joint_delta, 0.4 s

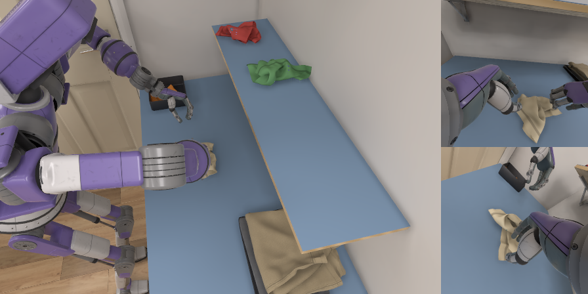R joints 119 14 -141 94 -10 -2 94, 468 39 816, 15 3 -99, 13 99 5, 37, tips 15 21 124, 21 73 126, 4 73 125, -13 74 122. L joints 104 82 -116 125 15 -23 119, 440 223 906, 14 -60 -79, -97 -25 2, 21, tips 15 -29 125, 21 -65 125, 4 -65 126, -13 -66 122. Torso joints 453. Base. Camera 416 -625 1700, 13 64 -76, 97 -23 -3

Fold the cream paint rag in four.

R459503521465453521450501t500500500m500500500r500500500 L452514528494398542594501t500500500i500500500m500500500r500500500 B500500500
